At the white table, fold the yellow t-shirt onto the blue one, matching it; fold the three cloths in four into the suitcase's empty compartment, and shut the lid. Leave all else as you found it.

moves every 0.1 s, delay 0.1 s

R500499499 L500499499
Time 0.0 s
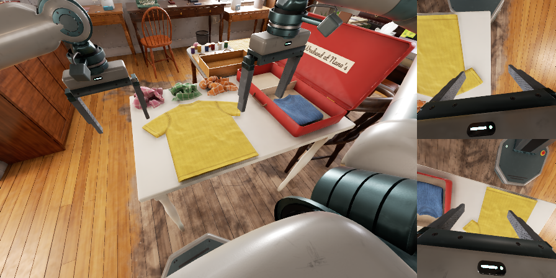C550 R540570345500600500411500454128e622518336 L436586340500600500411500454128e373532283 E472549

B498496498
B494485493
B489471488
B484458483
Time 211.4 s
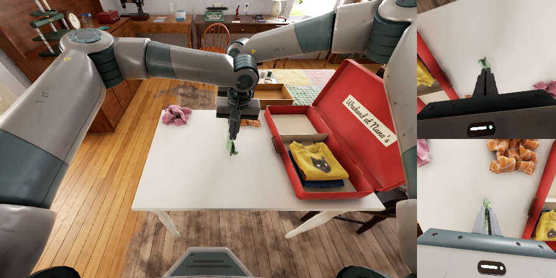C548 R527610375500599490599499487009e590516331 L525610353502599510401501513003e440533340 E500548

R507482502500505501500 L502482503500505501500
R504489501 L501488501
R502494500
hold
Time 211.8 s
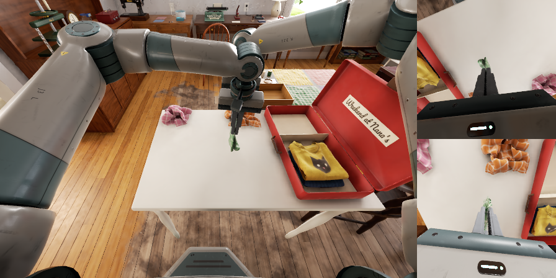C548 R529606376498599490599500483009e592514330 L526606354502599510401500517003e441531339 E500548

hold
hold
L499499499
hold
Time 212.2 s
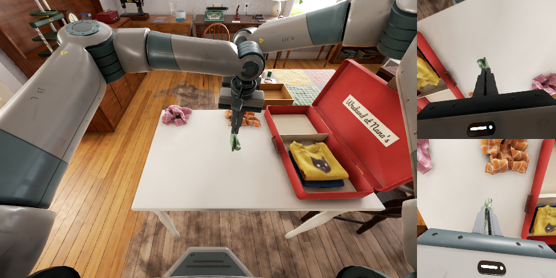C548 R529606376498599490599500483009e592514329 L526606354502599510401500517003e441531339 E500548

L498499499
hold
hold
hold
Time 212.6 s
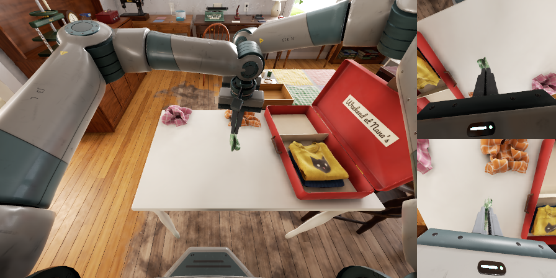C548 R529606376498599490599500483009e592514329 L526606354502599510401500517003e441531339 E500548

hold
hold
hold
hold
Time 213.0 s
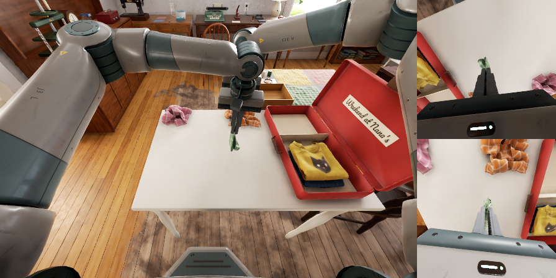C548 R529606376498599490599500483009e592514329 L526606354502599510401500517003e441531339 E500548

hold
hold
hold
hold
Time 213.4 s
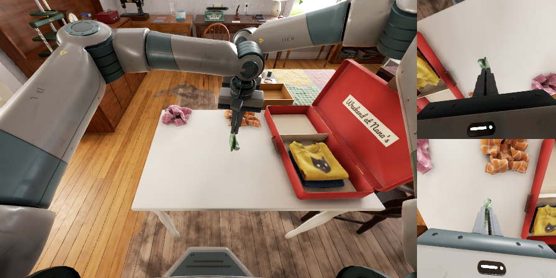C548 R529606376498599490599500483009e592514329 L526606354502599510401500517003e440531339 E500548

hold
hold
hold
hold
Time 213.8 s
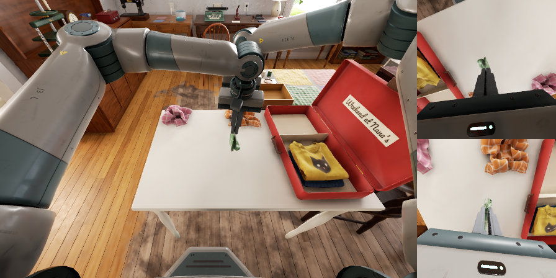C548 R529606376498599490599500483009e593514329 L526606355502599510401500517003e440531339 E500548

hold
L499499499501501500500
R500498502501502500500 L498498502501502500500
R501496505501505499500 L497497506501505499500
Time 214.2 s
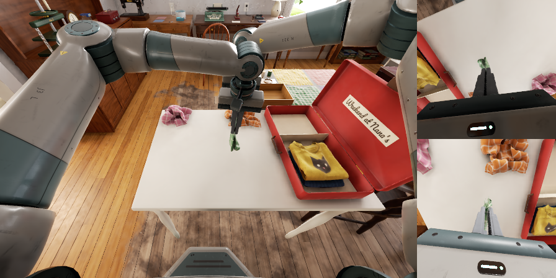C548 R529606376498599490598500483009e592514329 L526606355502599511402500518003e440531339 E500548

R502495509502508499500 L495495511501508499500
R503493513502511498500 L494494516502511499500
R504492518503514498500 L493492521503514498500
R504491521504516498500 L493491525504516498500e488501500
